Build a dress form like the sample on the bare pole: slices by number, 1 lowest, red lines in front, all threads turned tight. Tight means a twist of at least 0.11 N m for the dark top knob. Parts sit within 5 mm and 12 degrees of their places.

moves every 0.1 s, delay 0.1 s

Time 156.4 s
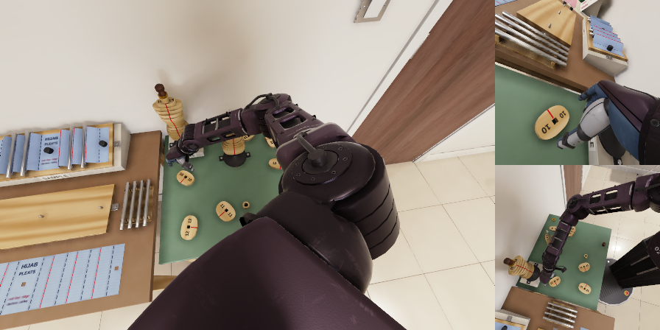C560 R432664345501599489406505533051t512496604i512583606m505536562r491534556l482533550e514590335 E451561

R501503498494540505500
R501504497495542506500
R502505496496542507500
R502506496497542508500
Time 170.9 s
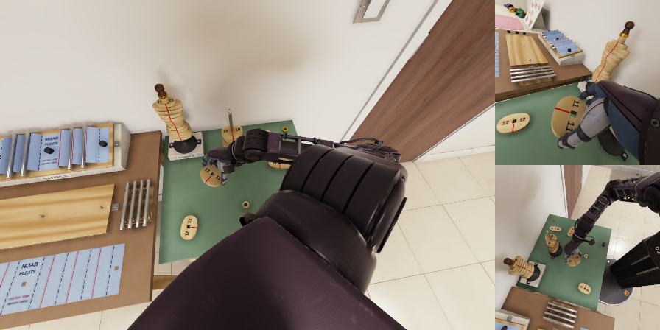C560 R467631328473591468424501565050t512496604i513580606m505538552r491534548l482534544e563589317 E451561

R504445542500482500500
R512449545499482500500e500445528
R519456547499480501500e497464517
R523465549499476501500e489489512
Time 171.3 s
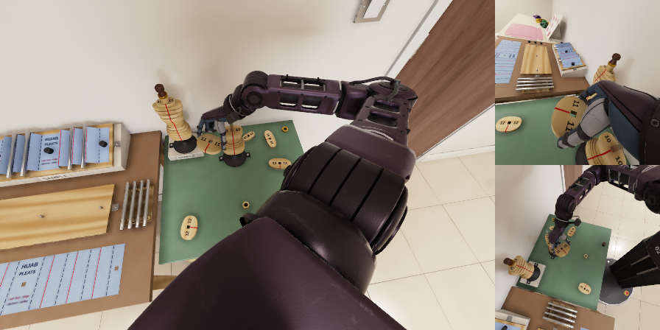C560 R470613342481591464413501549050t512496605i513580605m505538552r491535547l482535543e563570329 E451561

R523478548500473501500e477506514
R520493545500470501500e465516517
R513505535499472500500e461510519
R506509523499478500500e469495518
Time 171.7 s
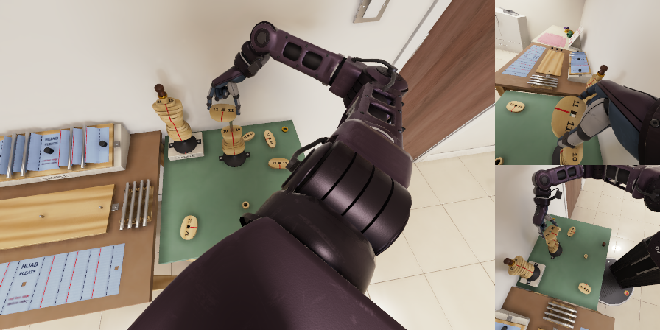C560 R480603362494591458401499513050t512496605i513581605m505538552r492535547l482535543e552570336 E451561

R503507513500487499500e481488513
R502504505501494499500e493490506
hold
hold
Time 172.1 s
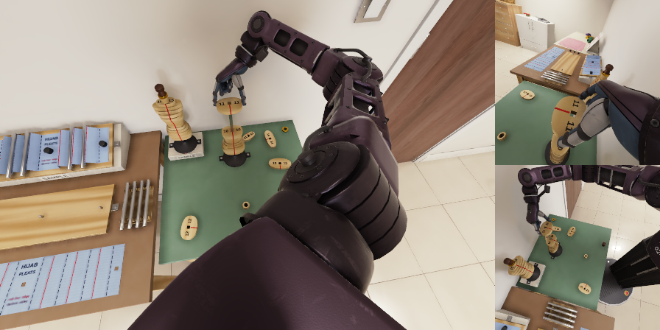C560 R481606367501590457400500497050t512496605i513581605m505538552r492535547l482535543e547567339 E451561

hold
Rt502517501r500501499
hold
R499499498
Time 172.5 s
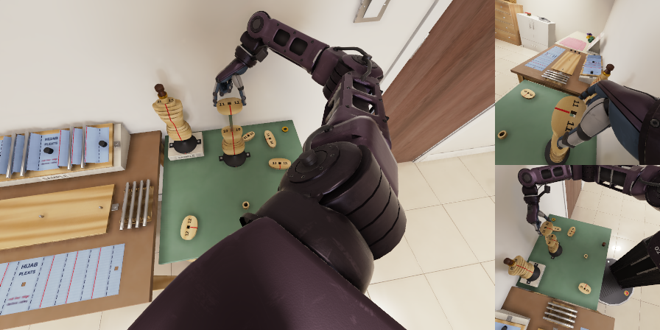C560 R481606367502591458400500497050t513496605i513581605m505538552r492536547l482535543e547567339 E451561

hold
R500499498
hold
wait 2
R499503499
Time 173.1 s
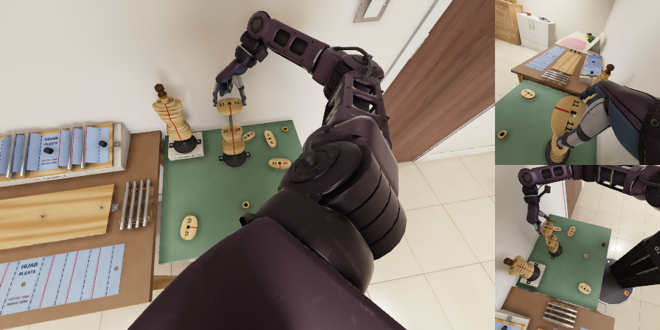C560 R481606367502591458400500497050t514496604i513580605m505538552r492536547l482535543e547567339 E451561

R498507499
R498510499e498500501
R499510499t499517501e499498501
R500510499e499499501
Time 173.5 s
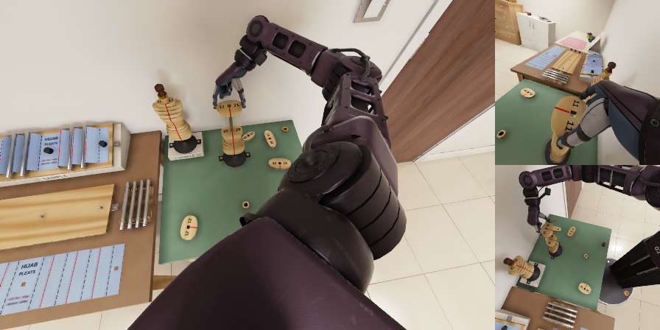C560 R481609367502591458400500497050t514496604i513580605m505538552r492536547l482535543e547567339 E451561

R500511498e499502500
R500513498e498502501
R499516499e498502500
R500525499
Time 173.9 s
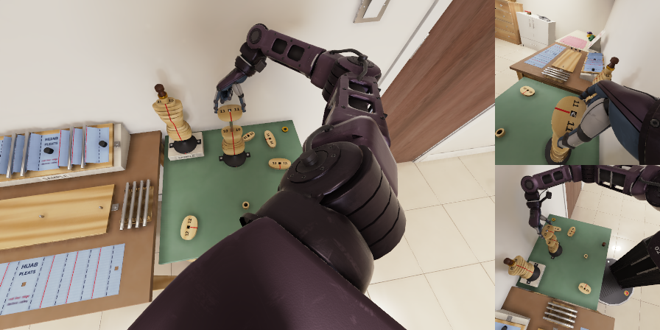C560 R481614367502590457400500497050t512496604i513580605m505538552r492536547l482535543e546567339 E451561

R499534499
R500540499
R499540499t501517502
R500531499
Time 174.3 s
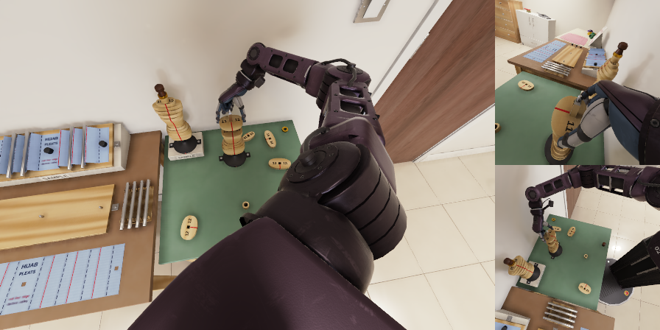C560 R481628367502590457400500497050t513496604i513580605m505538552r492536547l482535543e543574339 E451561

R499521499
R500510499
hold
hold
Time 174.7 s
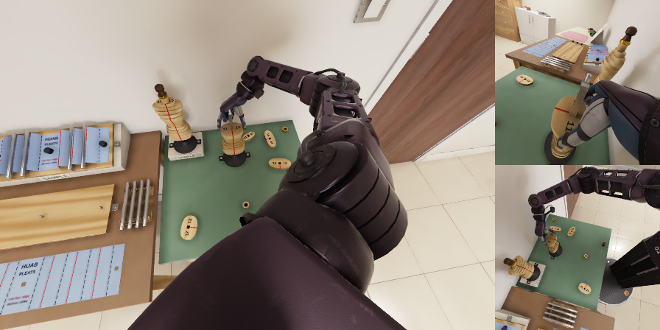C560 R481634367502591458400500497050t513496605i513580605m505538552r492536547l482535543e541577338 E451561

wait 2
Rt501513501i500488501
R499498499t500504501i500496501
Rt500499500i500501500
Rt500497500i500503500
R500499499t500496499i500504499
